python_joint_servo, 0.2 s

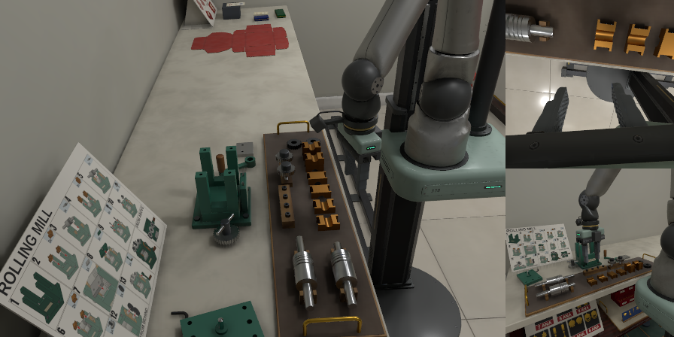R joints 15 1 -39 139 1 41 23, 217 -243 169, 0 1 -100, -98 -21 0, 50. Torso joints 513. Base. Camera 973 -439 718, -83 -3 -56, 1 100 -7
arm.servo_j([0.270, 0.010, -0.676, 2.432, 0.017, 0.709, 0.397])
arm.gripper.move(0.050)
torso.move(0.513)
base.move(0.000, 0.000, 0.000)

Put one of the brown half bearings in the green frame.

arm.servo_j([0.373, 0.137, -0.733, 2.405, 0.165, 0.640, 0.260])
